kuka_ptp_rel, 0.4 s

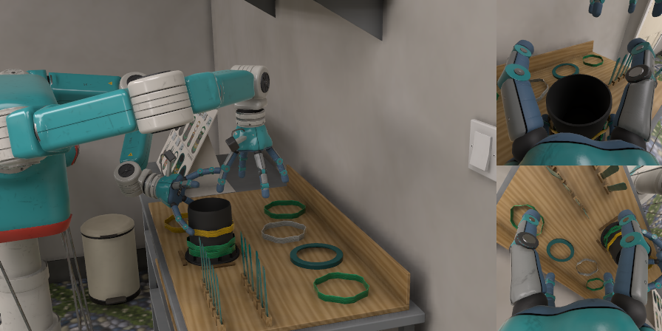R joints 94 66 -84 93 -76 86 136, 495 -288 1057, 0 0 -100, 0 100 0, 126, tips 0 -73 123, 72 0 123, 0 72 123, -72 0 123. L joints 88 16 -110 108 -20 -69 -102, 437 -118 972, 72 -68 -15, -41 -59 70, 126, tips 0 81 118, 79 0 119, 0 -86 115, -85 0 115. Torso joints 471. Base. Camera 60 -1533 1492, 31 91 -29, 94 -34 -4

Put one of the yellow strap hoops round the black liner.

R: PTP_REL {A1 -0.11, A2 -0.03, A3 -0.04, A4 0.01, A5 -0.07, A6 -0.11, A7 0.00}
L: PTP_REL {A1 -2.50, A2 -1.62, A3 -1.76, A4 -3.05, A5 -2.60, A6 0.17, A7 1.38}
SET_torso({t1 0.9})
